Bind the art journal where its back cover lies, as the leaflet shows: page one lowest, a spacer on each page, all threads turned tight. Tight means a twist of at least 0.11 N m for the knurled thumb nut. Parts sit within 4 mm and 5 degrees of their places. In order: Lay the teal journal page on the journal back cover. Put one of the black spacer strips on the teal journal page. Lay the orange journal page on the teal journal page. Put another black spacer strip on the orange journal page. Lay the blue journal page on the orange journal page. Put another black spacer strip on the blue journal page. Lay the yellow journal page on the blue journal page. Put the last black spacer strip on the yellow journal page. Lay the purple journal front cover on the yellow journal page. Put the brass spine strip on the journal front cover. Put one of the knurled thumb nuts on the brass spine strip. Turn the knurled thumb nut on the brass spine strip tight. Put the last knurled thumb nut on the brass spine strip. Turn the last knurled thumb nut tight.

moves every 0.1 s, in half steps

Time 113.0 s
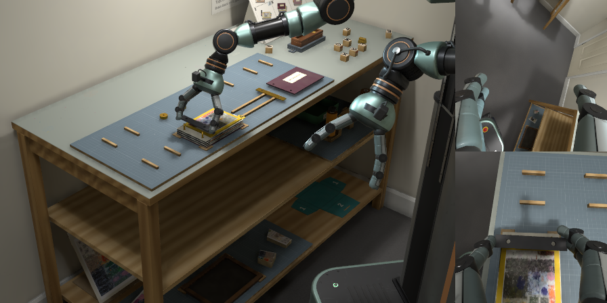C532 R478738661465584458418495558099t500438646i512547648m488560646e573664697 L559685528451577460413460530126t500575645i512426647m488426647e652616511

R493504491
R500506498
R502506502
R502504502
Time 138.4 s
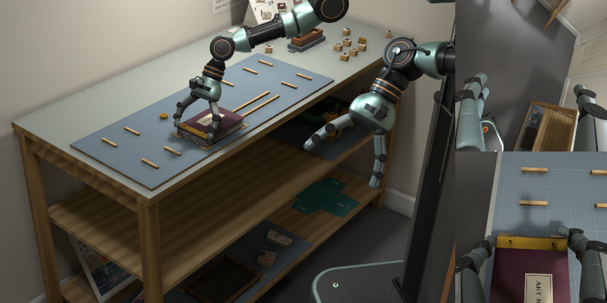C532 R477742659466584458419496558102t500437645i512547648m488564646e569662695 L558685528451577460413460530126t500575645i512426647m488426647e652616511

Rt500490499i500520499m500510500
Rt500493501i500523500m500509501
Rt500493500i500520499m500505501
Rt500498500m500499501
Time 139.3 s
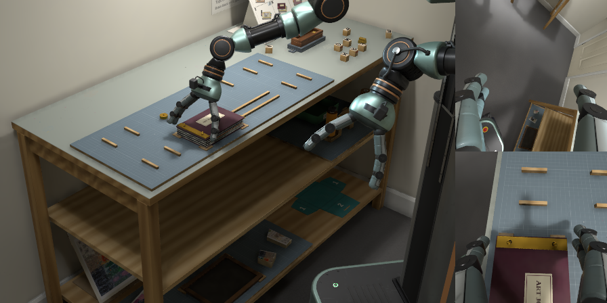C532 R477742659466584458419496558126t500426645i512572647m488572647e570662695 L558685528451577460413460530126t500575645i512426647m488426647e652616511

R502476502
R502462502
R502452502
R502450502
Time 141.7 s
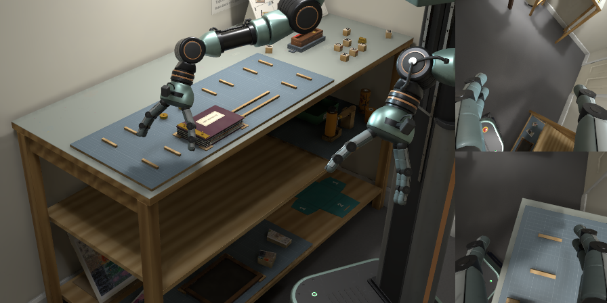C532 R461731621476584451408497539126t500427645i512572647m488572647e548664679 L568686511461578451409460510126t500575645i512426647m488426647e664616515

B511499522
hold
hold
hold
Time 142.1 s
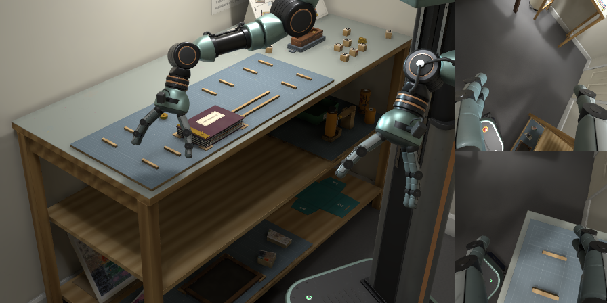C532 R460730615478584450407496535126t500427645i512572647m488572647e544664676 L572685509462577449409460507126t500575645i512426647m488426647e666616516

hold
R494502499
hold
hold
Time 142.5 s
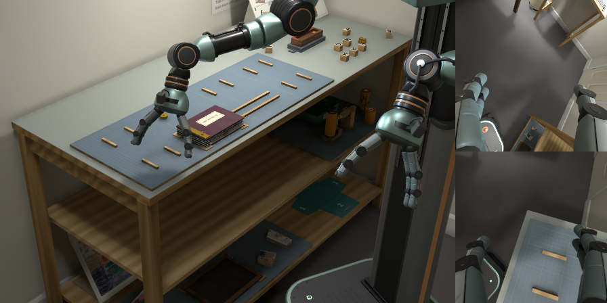C532 R460731615478584450407496535126t500427645i512572647m488572647e544664676 L572685508463577449409460506126t500575645i512426647m488426647e666616516

hold
hold
hold
R501492510503498505500t500506500i500495500m500494500
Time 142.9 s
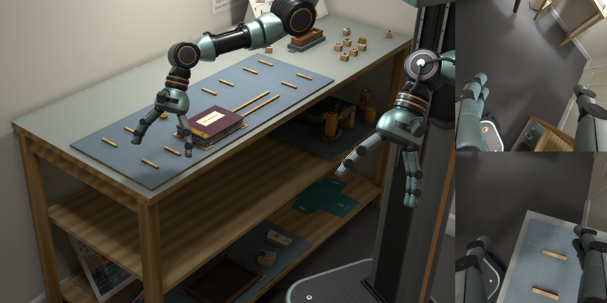C532 R460730615478584450407496535126t500427645i512572647m488572647e544664676 L572685509462577449409460507126t500575645i512426647m488426647e666616516

R499484520511492512500t500512500i500489500m500488500
R497478548525480526500t500512500i500489500m500489500
R498478576541468540500t500509500i500490500m500489500
R496484606555456554500t500506500i500490500m500489500
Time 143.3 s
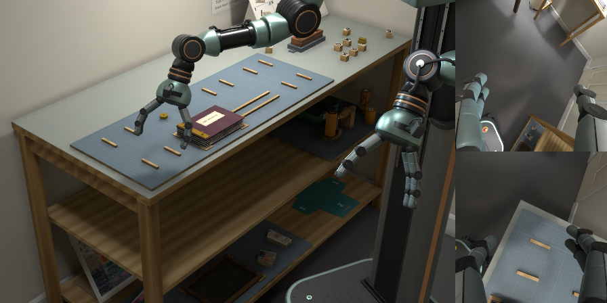C532 R459727624469587462405475520104t500439646i512560647m488560647e549667679 L572685508463577449409460506126t500575645i512426647m488426647e666616516

R495494623561448559500t500505500i500490500m500489500
R493500636565440555500t500505500i500490500m500489500
R491500636561438541500t500507500i500490500m500489500
R487500638560434520500t500508500i500489500m500489500
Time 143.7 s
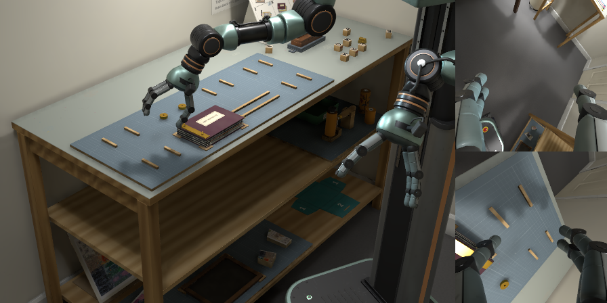C532 R458726650449584482423446466085t500445646i512548647m488547647e560670693 L572685509462577449409460507126t500575645i512426647m488426647e666616516

R485502637557430500500t500508500i500489500m500489500
R483508637552426473500t500508500i500489500m500488500
R485520627545428454500t500508500i500488500m500488500
R486532601533442452500t500509500i500489500m500495500
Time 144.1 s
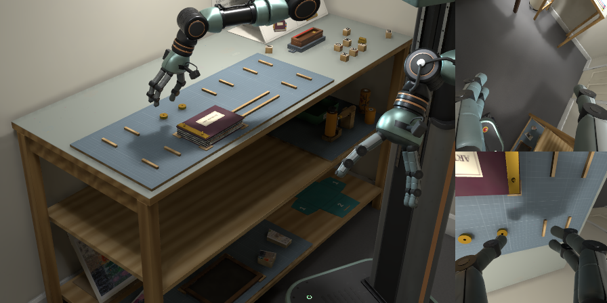C532 R455728675463593491445471422065t500454646i512537647m488535647e548664709 L572685509462577449409460506126t500575645i512426647m488426647e666616516

R490542571520456456500t500509500i500494500m500494500
R493546552513466461500t500511499i500496499
R497536538510476471500t500501499m500498499
R501526522506484483500t500504499i500495499m500495499
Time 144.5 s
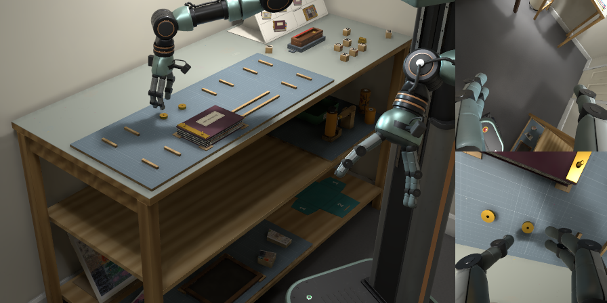C532 R454738690496600498469497405046t500465645i512528647m488528647e531657704 L572685509463577449409460506126t500575645i512426647m488426647e666616516

R502512512t500503500i500499500m500499500
hold
R502498502500500500500t500504500m500502500
Rt500502500i500499500m500499500
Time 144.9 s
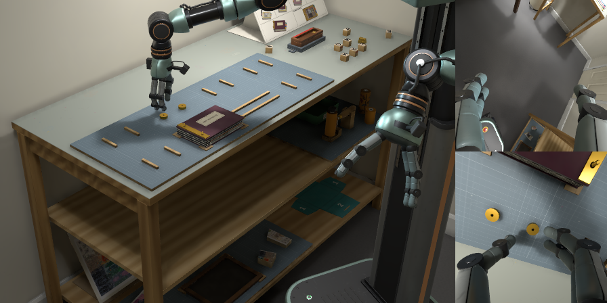C532 R454739692500600500472500404042t500468645i512527646m488527647e529655702 L572685509463577449409460507126t500575645i512426647m488426647e666616516

Rt500505499i500496499m500496499
Rt500501500i500499500m500499500
Rt500501500i500502500m500502500
hold
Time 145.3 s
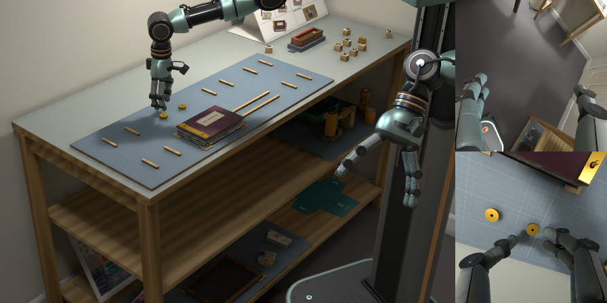C532 R454740692500600500472500404038t500471645i512525646m488526646e529655702 L572685509463577449409460506126t500575645i512426647m488426647e666616516

R504500501m500502500
hold
R502498500
hold
hold
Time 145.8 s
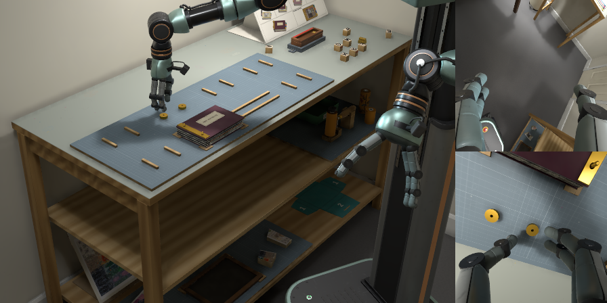C532 R454740692500600500472500404040t500471645i512528646m488528646e529655702 L572685509463577449409460506126t500575645i512426647m488426647e666616516

R500512500500510500500
R500528500500518500500
R500538498500516500500
R500538500500510500500
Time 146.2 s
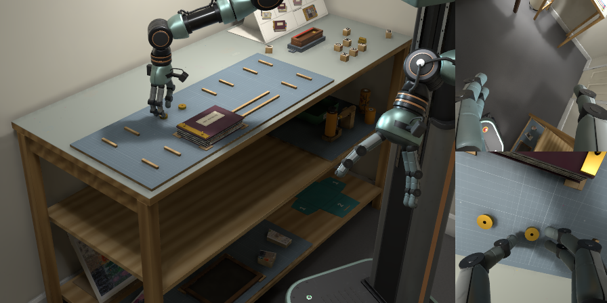C532 R454746691500600500463500407040t500471645i512528646m488528646e526654699 L572685509463577449409460507126t500575645i512426647m488426647e666616516

R500530500
R502518502
hold
hold
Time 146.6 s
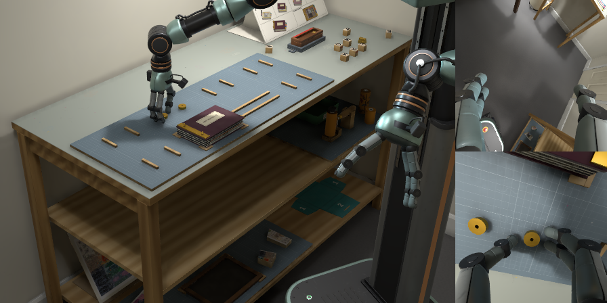C532 R453749691500600500462500407040t500471645i512528646m488528646e523652696 L572685509463577449409460506126t500575645i512426647m488426647e666616516

hold
R502498500
Rt500503500i500496500m500496500
Rt500511500i500489500m500489500
Ri500489500m500489500
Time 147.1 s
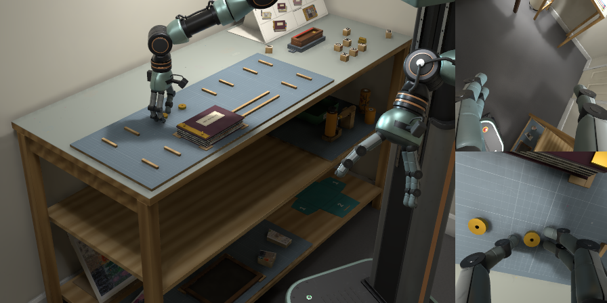C532 R454749691500600500462500407033t500474645i512524646m488524646e523652696 L572685509463577449409460507126t500575645i512426647m488426647e666616516

Rt500511500i500489500m500489500
Rt500501500i500499500m500499500
Rt500505499i500496499m500496499
Rt500509497i500493498m500494498
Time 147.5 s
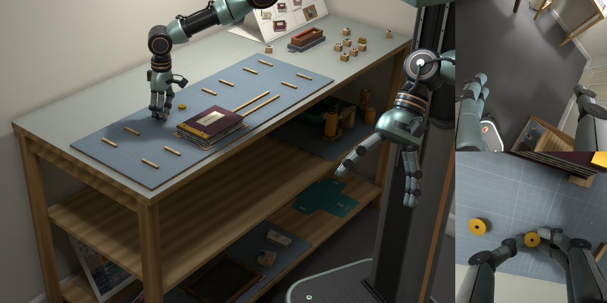C532 R454749691500600500462500407019t500481645i512517646m488517646e523652696 L572685509463577449409460506126t500575645i512426647m488426647e666616516

Rt500512496i500490497m500491497
Rt500511496m500491497
R502488500500496502500t500511496i500491497m500490497
R505476497500488502500i500491497
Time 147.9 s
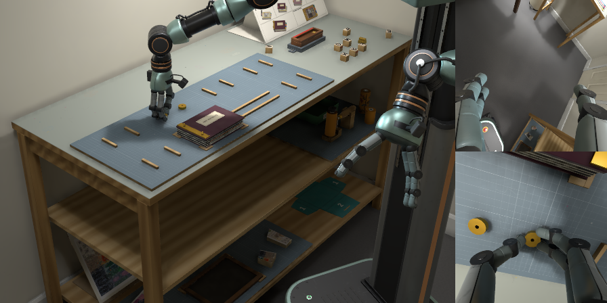C532 R453749691500600500463500407014t500484645i512515646m488515646e524653696 L572685509463577449409460506126t500575645i512426647m488426647e666616516

R510452489500470500500
R515432482500456500500
R520422474500438500500
R524430469500424500500
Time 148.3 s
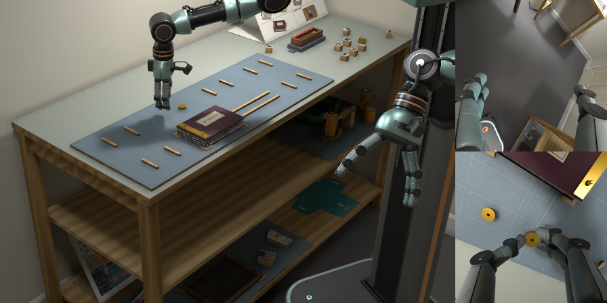C532 R456737688499600500492500400014t500484645i512515646m488515646e532658702 L572685509463577449409460507126t500575645i512426647m488426647e666616516

R525448465500414500500
R525474463500412498500
R525492463500412498500
R525498463500410500500
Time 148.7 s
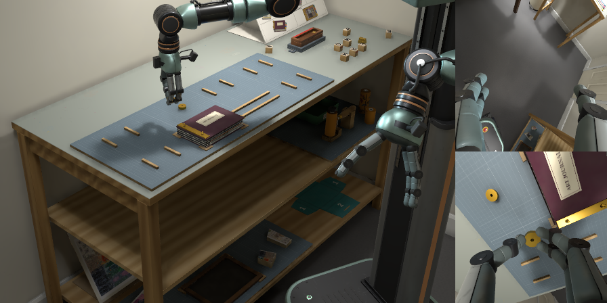C532 R461730680500600500551500414014t500484645i512515646m488515646e537660701 L572685509463577449409460506126t500575645i512426647m488426647e666616516

R525500463500410500500
R527500463500412500500
R525498463500410500500
R525498463500410500500
